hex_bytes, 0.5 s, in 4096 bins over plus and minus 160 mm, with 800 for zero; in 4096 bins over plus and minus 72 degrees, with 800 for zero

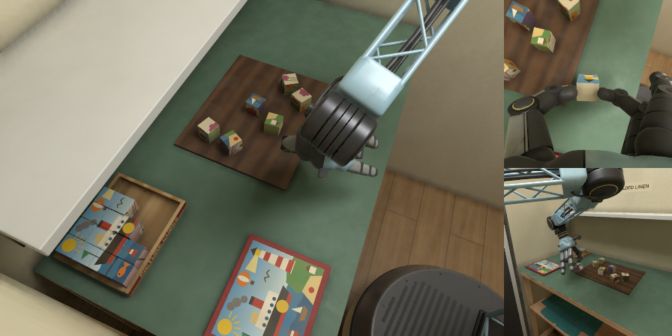R 157 632 448, 11 87 48, 98 -3 -17, 32, tips 0 -29 158, 30 110 168, 0 26 160, -30 114 166. Camera 738, 1 84 54, 100 -1 0

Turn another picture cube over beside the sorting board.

624814A1B8AC8506CAE36800800800800800800800800800800800800
